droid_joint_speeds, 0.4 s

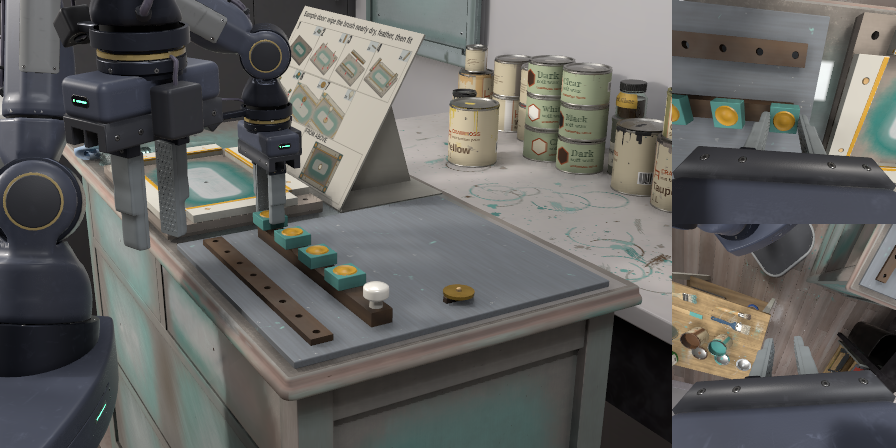R joints -12 2 13 91 -19 96 55, 353 -184 237, -1 0 -100, 50 86 0, 26. L joints 20 -1 -3 115 -21 60 22, 316 379 52, 0 0 -100, -58 81 0, 37. Torso joints 572. Base. Camera 587 -814 480, -14 93 -35, 99 14 -1

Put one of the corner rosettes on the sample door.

[0.00, 0.00, 0.00, 0.00, 0.00, 0.00, 0.00, 0.76, 0.05, -0.14, -0.08, -0.25, 0.07, 0.33, -0.28, 0.75, 0.000, 0.000, 0.000, 0.000]
